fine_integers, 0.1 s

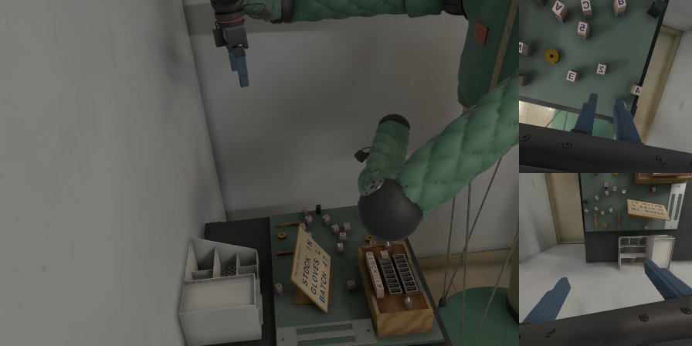R 746 -133 528, 0 0 -100, 0 100 0, 110. L 402 -117 88, 22 -3 -98, -17 -99 -1, 25. Camera 904 1076 961, -12 -85 -51, -97 21 -13
74566,-13255,52764,2,-31394,5,11000,40183,-11706,8823,31002,-2622,3458,2511

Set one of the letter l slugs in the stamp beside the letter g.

74576,-13252,52755,6,-31396,16,11000,39087,-14648,7386,30556,-4654,3377,2511
